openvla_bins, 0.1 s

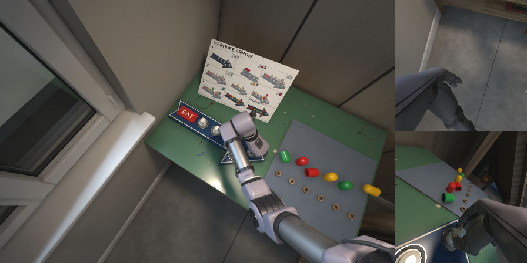R 265 81 869, 0 35 94, 81 55 -21, 21, tips 15 29 124, 22 64 125, 5 65 125, -12 42 56, -28 40 51. L -159 800 841, 30 90 30, 20 25 -95, 96, tips 15 12 123, 26 -105 124, 5 -106 125, -16 -106 122, -40 -102 103. Base. Camera 1734, 0 -36 -93

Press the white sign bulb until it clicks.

128 128 128 128 129 129 58 128 127 128 128 130 128 128 128 128 128 128 128 128 128 128 128 128 128 128 128 128 255 128 128 128 128 128 128 128 128 128 128 128 128 128 128 128 128 128 128
